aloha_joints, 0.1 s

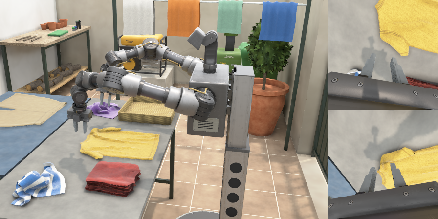R joints 110 17 -126 66 -59 31 -127, 676 -215 163, 10 15 -98, -100 1 -10, 35. L joints 110 13 -125 65 -59 31 58, 674 168 160, 9 -14 -99, -100 -2 -9, 35. Torso joints 688. Base. Camera -21 1690 923, 16 -92 -37, -98 -18 1
[1.918, 0.218, -2.182, 1.138, -1.024, 0.534, 1.020, 0.32, 1.928, 0.301, -2.202, 1.149, -1.026, 0.541, -2.210, 0.31, 0.688, 0.000, 0.000, 0.000]

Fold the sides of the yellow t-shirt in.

[1.925, 0.234, -2.176, 1.162, -1.029, 0.528, 1.022, 0.32, 1.936, 0.307, -2.207, 1.161, -1.037, 0.543, -2.211, 0.31, 0.688, 0.000, 0.000, 0.000]
